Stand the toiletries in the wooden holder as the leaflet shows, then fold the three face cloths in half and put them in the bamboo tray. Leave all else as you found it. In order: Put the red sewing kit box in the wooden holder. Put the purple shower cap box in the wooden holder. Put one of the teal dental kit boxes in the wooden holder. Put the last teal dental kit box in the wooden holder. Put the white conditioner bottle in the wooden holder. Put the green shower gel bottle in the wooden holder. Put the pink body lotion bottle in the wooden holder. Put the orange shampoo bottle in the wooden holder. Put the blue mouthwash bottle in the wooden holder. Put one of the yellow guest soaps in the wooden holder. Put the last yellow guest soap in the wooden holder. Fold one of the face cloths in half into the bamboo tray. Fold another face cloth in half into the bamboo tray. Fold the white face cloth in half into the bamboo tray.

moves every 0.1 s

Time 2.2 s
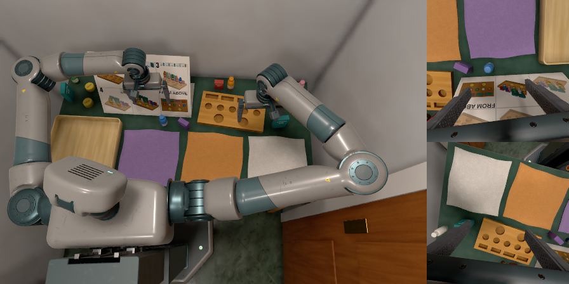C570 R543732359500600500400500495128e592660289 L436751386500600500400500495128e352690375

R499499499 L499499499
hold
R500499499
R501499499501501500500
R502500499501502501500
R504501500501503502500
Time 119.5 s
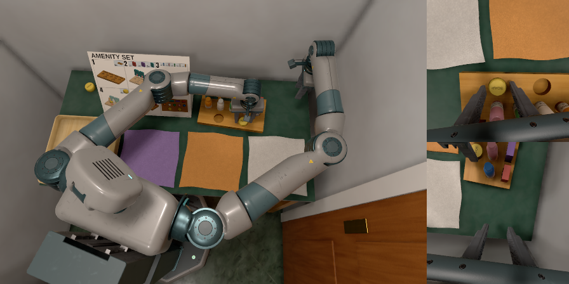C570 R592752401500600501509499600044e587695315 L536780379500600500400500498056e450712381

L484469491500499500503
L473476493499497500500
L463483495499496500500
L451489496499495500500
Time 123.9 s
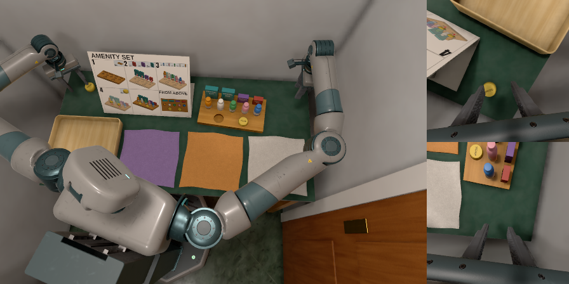C570 R591752401500600501509499600044e587695315 L345772416500600499416500446062e291703350

L508523528e516508525
L506525520
L504525513501500500500
L503525506
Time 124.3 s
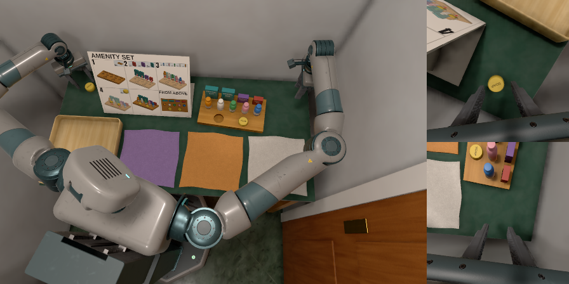C570 R591752401500600501509499600044e587694315 L347780424500600499416500446062e295706356

L503523502
L502520500
L501516499
L501510499
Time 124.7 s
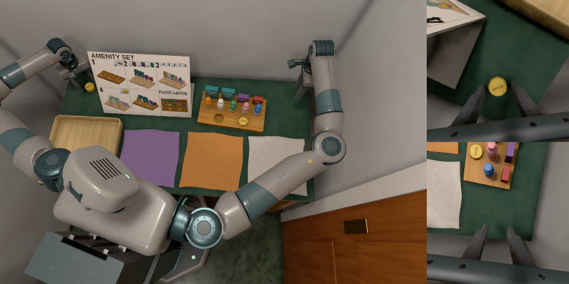C570 R591752401500600501509499600044e587694315 L347787425500600500416500446062e296708357

hold
hold
hold
L500499499
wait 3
L501499499
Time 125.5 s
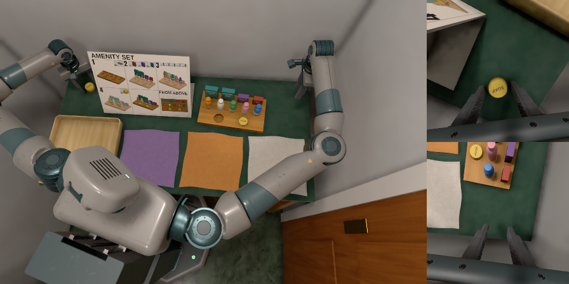C570 R591752401500600501509499600044e587694315 L347788425500600500416500446062e296708358

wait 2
L501499499500500500497
hold
L501499499500500500497
hold
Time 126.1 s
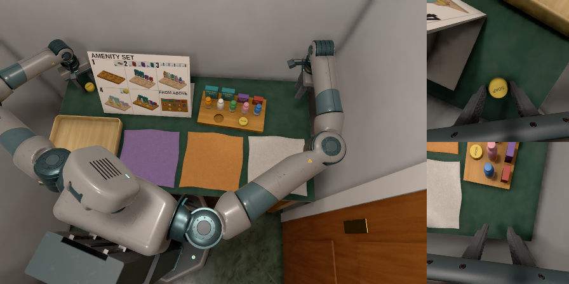C570 R591752401500600501509499600044e587694315 L348788425500600500416500446056e296708358

L500499499500500500497
hold
L500499499500500500497
hold
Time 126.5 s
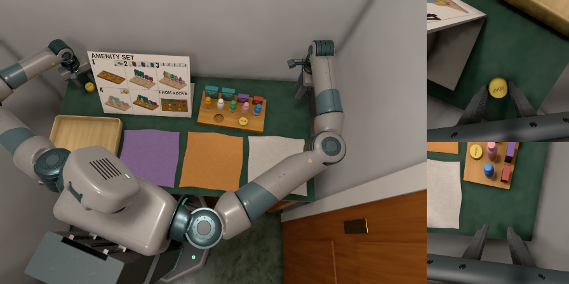C570 R591752401500600501509499600044e587694315 L348788425500600500416500446050e296708358

L500498499500500500497
hold
L500498499500500500497
hold
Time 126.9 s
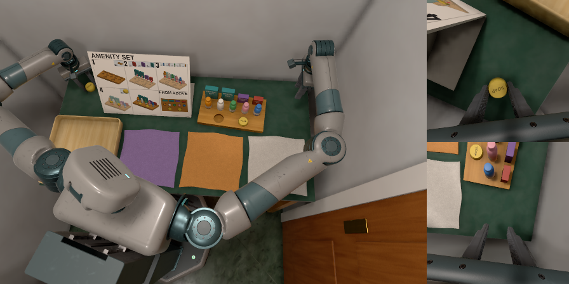C570 R591752401500600501509499600044e587694315 L348788425500600499416500446044e296708358

L501499499500500500497
hold
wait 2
L498493498501500500500
L497486496
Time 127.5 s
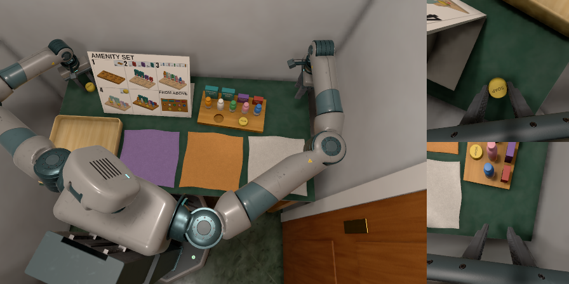C570 R591752401500600500509499600044e587694315 L348788425500600500416500446044e296708358

L495476494
L494468490
L495462483
L495461475
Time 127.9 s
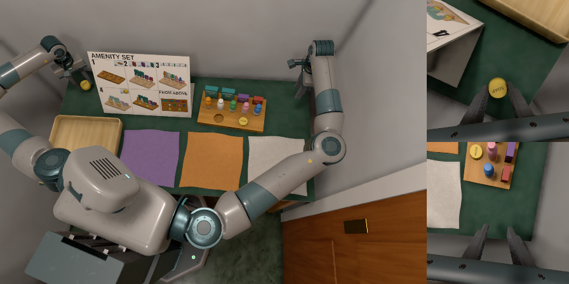C570 R591752401500600500509499600044e587694315 L346778421501600500416501446044e294705354

L496465463
L497470453
L499476444
L503480439499501500500
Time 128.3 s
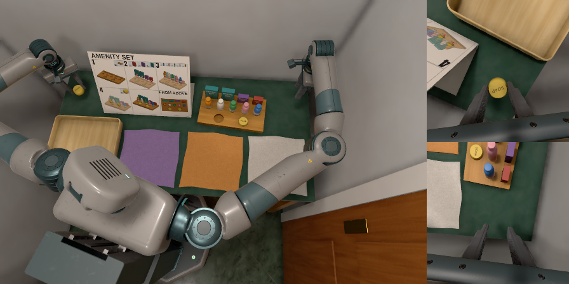C570 R591752401500600501509499600044e587694315 L345769407500600501416501446044e288701345

L512484440499503500500
L522487443499505500500
L535492449499508500500
L546495454499510500500
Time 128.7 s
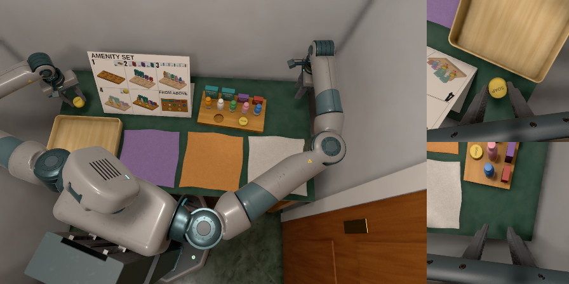C570 R591752401500600501509499600044e587694315 L352765390500600501413500451044e285699337

L555498460499512500500
L561500465499513500500
Re498501502 L565501472499514500500e531513557
L568501479500514500500e540513566
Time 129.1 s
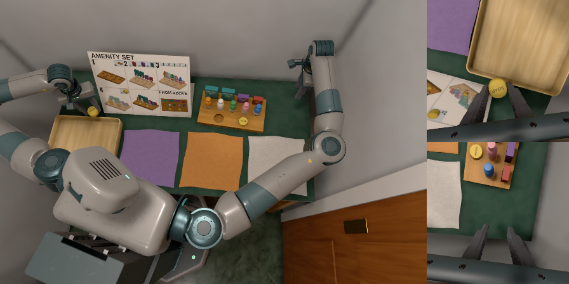C570 R591752401500600501509499600044e587695316 L371765379500600501407500464044e290702349

L569501485500514500500
L570501489500514500500
L570502491499515499500
L570502492499515499500
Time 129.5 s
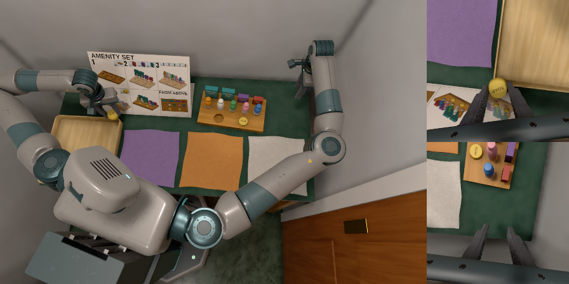C570 R592752401500600500509499600044e587695315 L393766376499600501402499479044e307706371

L570502493499515499500
L571502493500514499500
L571502494500514500500e580510548
L571502495500513500500e581508541
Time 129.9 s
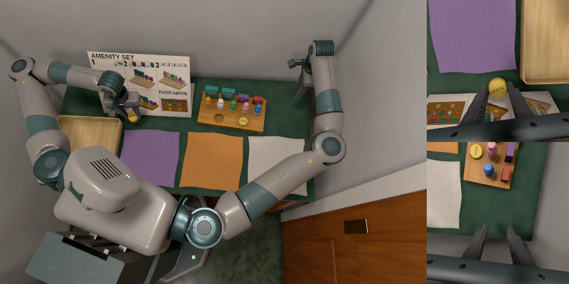C570 R592752401500600501509499600044e587695315 L416767375499600500400499495044e331710389

L571502496500513499500e579504534
L570502497500512499500e579505527
L570502498501511499500
L570501499501511499500
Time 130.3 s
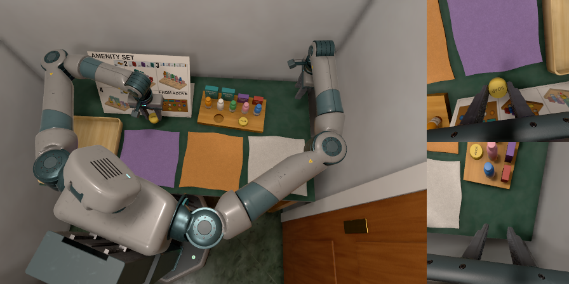C570 R592752401500600501509499600044e587694315 L439768375499600500400499508044e356712400

L569502500500511499500
L569502501500510499500
L569502502500510499500
L570502502501509499500
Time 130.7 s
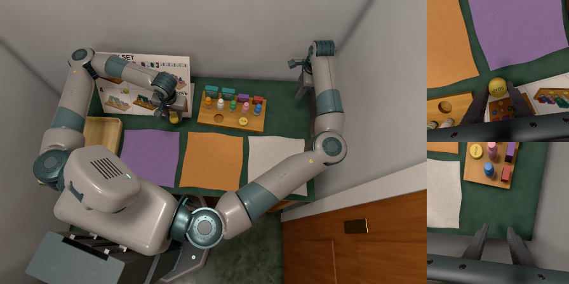C570 R592752401500600501509499600044e587694315 L461769375499600500402499519044e380713403

L570502502501509499500
L569502502501509499500
L569502503500509499500
L567503504500509499500
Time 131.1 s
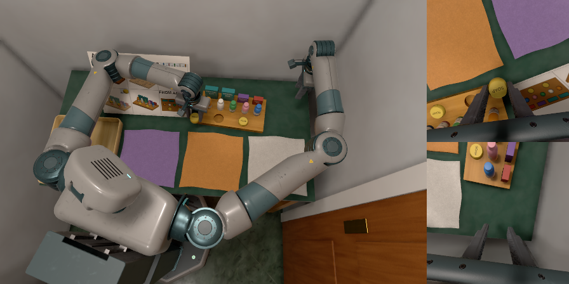C570 R592752401500600501509499600044e587694315 L484770376499600500404499529044e401713402

L564505507500508499500
L558507510501507499500
L548511515
L538515517
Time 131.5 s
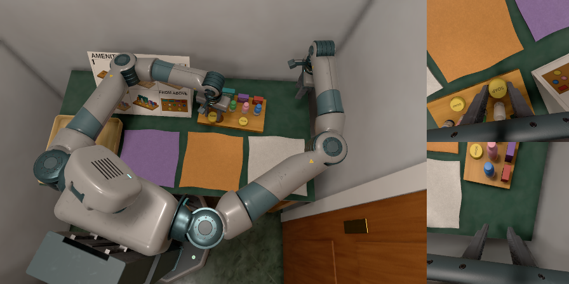C570 R592752401500600501509499600044e587694315 L502773380499600500407499536044e419713398

L526519516
L516521512
L508520508
L502517503
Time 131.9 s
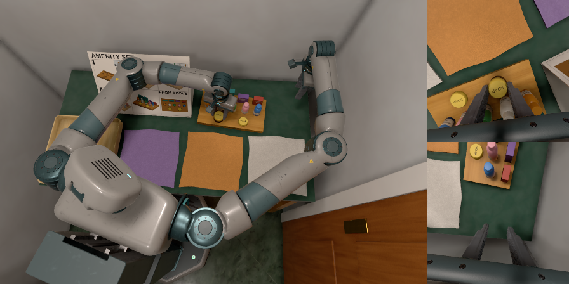C570 R592752401500600501509499600044e587694315 L508779384499600500407499536044e424715395

L500511501
hold
hold
hold
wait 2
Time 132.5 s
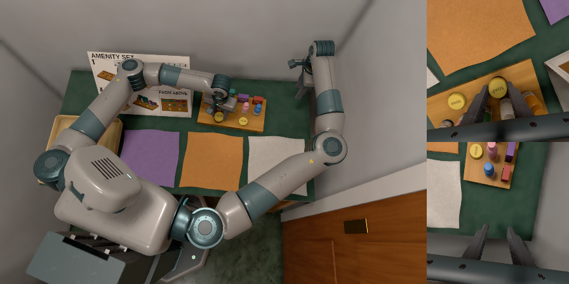C570 R592752401500600501509499600044e587694315 L508782384500600500407500536044e424717395

hold
L498499500
hold
hold
L498499499
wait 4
L498501499499500500500
L498502499
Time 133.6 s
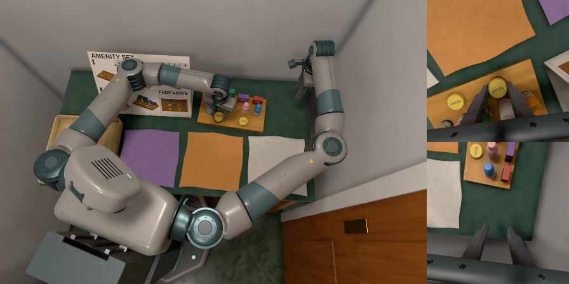C570 R592752401500600501509499600044e587694315 L508782384500600500407500536044e423717395

L498504499
L499504500
L499504500
L499503499
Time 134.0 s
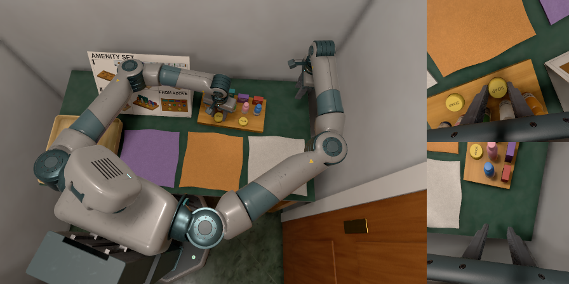C570 R592752401500600501509499600044e587694315 L507783384500600499407500536044e423718395

L499503499
L499503499
L499503499
L499503499
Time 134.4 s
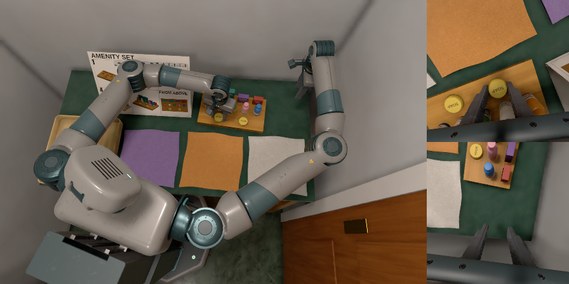C570 R592752401500600501509499600044e587694315 L507785384499600499407500536044e423719395

hold
hold
hold
hold
L498499500500500499512
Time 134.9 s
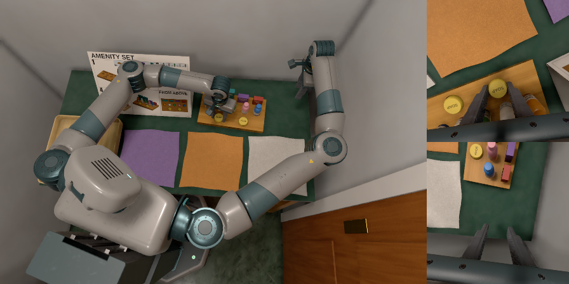C570 R592752401500600501509499600044e587694315 L507785384500600499407500536044e423719395

hold
hold
hold
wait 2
L499493498
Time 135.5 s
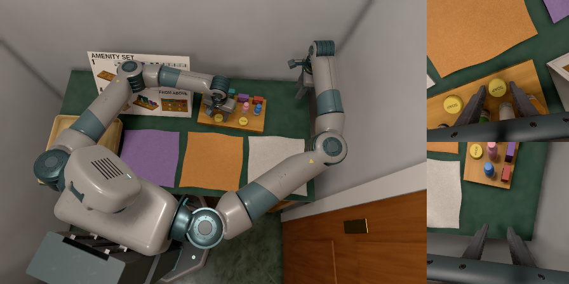C570 R592752401500600501509499600044e587694315 L507785384500600499407501536056e423719395

L498486497
L498475494
L497467492
L494462491500499500500
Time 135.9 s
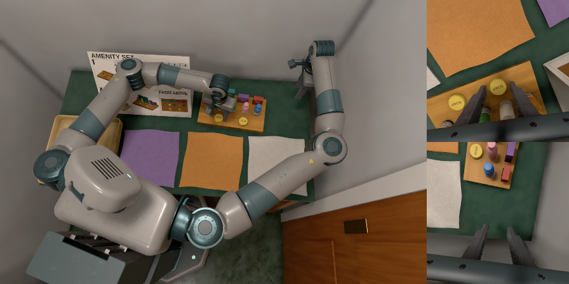C570 R592752401500600501509499600044e587694315 L507780383500600499407501536056e423716396

L490460492500497500500
L485467494500494501500
L479474497500491501500
L472482498499487501500
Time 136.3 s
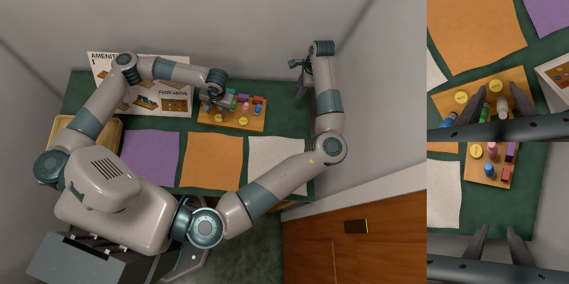C570 R592752401500600501509499600044e587694315 L503769381500600500405500531056e420710397

L466487500499484500497
L459489502500480500500
L455490502500478500500
L452491503500476501500e457489511
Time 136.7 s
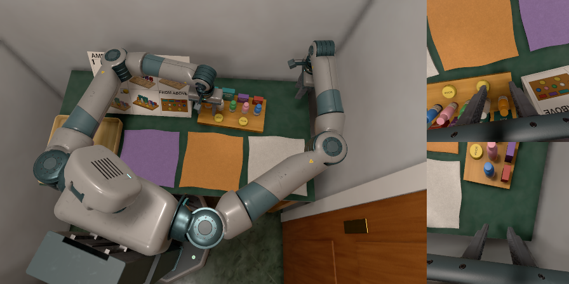C570 R592752401500600501509499600044e587694315 L492765381500600500401500511053e410709401

L450491503500476501500e455484510
L449490503500475501500e452483509
L449490502499475500500
R495499496500501500500 L449490502499475500500
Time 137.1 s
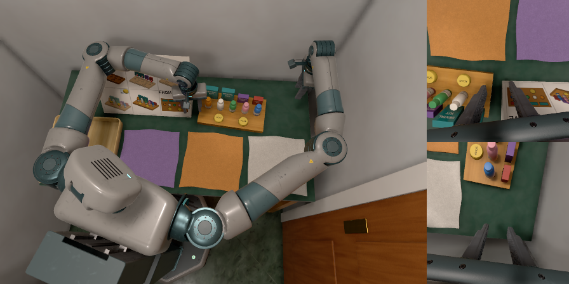C570 R592752401500600501509499600044e587695315 L476762382500600500401500484053e394704404

R492498494500502500500 L450490503499475501497
R487499490500503500500 L451490503500476501497
R483499486500504500500 L452491502500476501500
R478500483500505500500e507499488 L456492502500476501500
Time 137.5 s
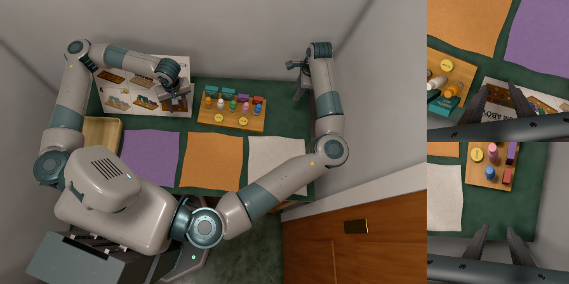C570 R589752398500600501512499599044e589695313 L461759383500600500409500458050e379703404

R473500480500506500500 L460493502500475501500
R469500477500508500500 L467493502500475500500
R465500474500509501500 L472494502500475500500
R462500472499510501500 L479495502500475500500
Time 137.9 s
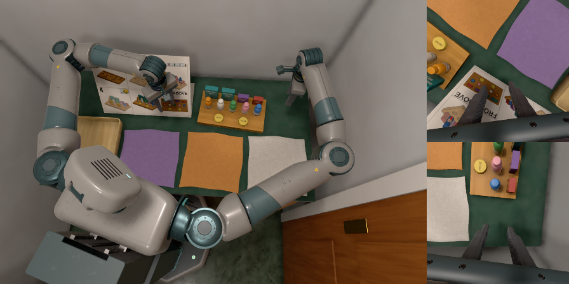C570 R580753392501600501520499598044e592695307 L450757384500600500424500435050e368702403

R460500470499510501500 L484497502500475500500
R458500469499510501500 L488498502500476501500
R458501468500510500500 L491498502500476500500
R457501467500510501500 L492498502500476500500
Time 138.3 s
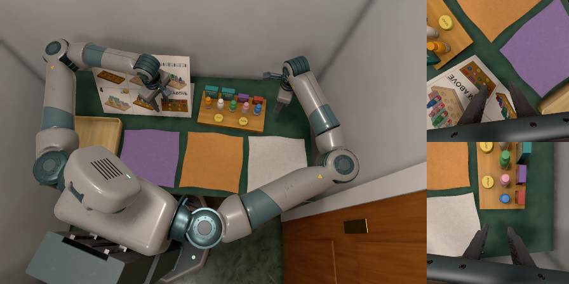C570 R567753382501600501531499595044e595695301 L445757385500600500445500417050e363701402

R457501467499510501500 L492498502500475500500
R457500468499511501500 L492498502500475500500
R457500469499511501500 L492499502500475500500
R456500471499511501500 L493499502500475500500e493495499
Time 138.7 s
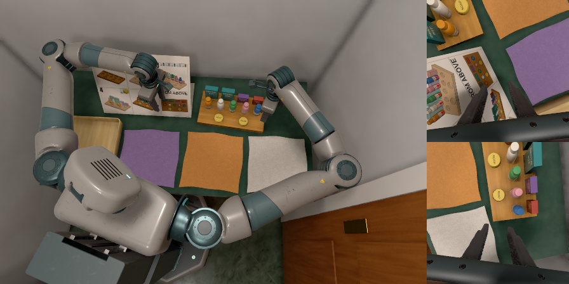C570 R554754372501600501542499591044e596696298 L443756386500600500470500405050e361701402

R455500471499511501500 L493499502500475500500e493495499
R454500473499511500500 L493498502500476500500e493496499
R453500474499511500500 L492498502500476500500
R453500476500511500500 L492498502500476500500
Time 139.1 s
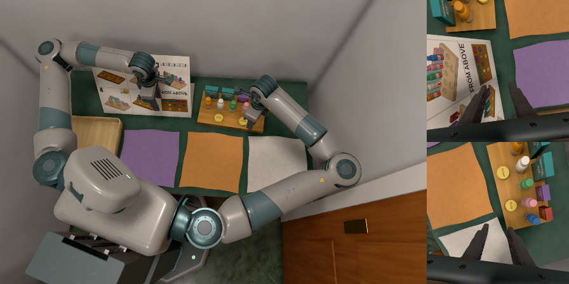C570 R540754363501600500552499585044e595696300 L441756386500600500496500400050e358699401

R453500476500511501500e492495516 L492498502500475500500
R452500477500511501500 L493498502500475500500
R451500478499511501500 L493498501500475500500
R451500480499511501500 L493498502500475500500
